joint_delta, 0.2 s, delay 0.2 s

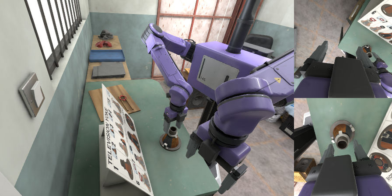R joints 114 10 64 105 -50 -75 21, 394 32 99, 0 0 -100, 100 -8 0, 64. L joints 152 18 10 84 3 -85 32, 550 301 280, 0 0 -100, 0 -100 0, 94. Torso joints 724. Base. Camera 813 385 638, -48 -66 -58, -84 54 7

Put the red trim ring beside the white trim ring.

R557720447663465484444500 B500500500
